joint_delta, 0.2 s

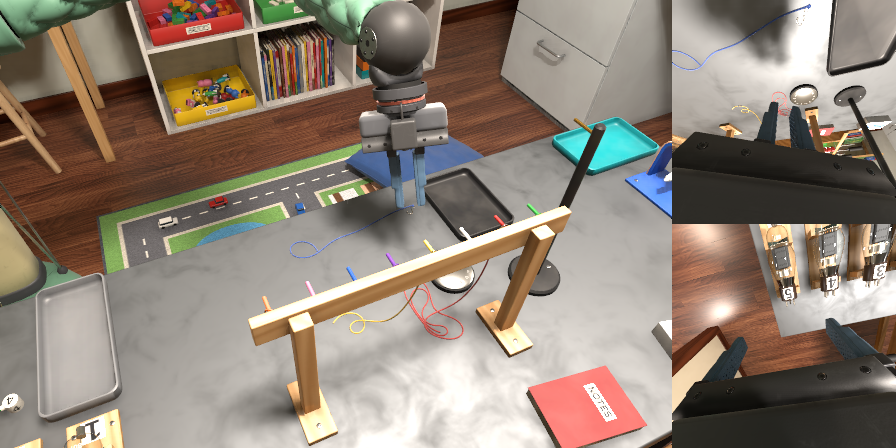R joints 85 11 -60 74 76 -116 58, 885 53 178, 0 0 -100, 0 100 0, 110. L joints 45 103 -46 92 106 -63 -37, 612 873 101, 45 -5 -89, 43 89 16, 17. Torso joints 456. Camera 1037 585 586, -63 26 -73, 40 92 -1

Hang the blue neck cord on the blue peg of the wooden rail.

L484491518484475428436500
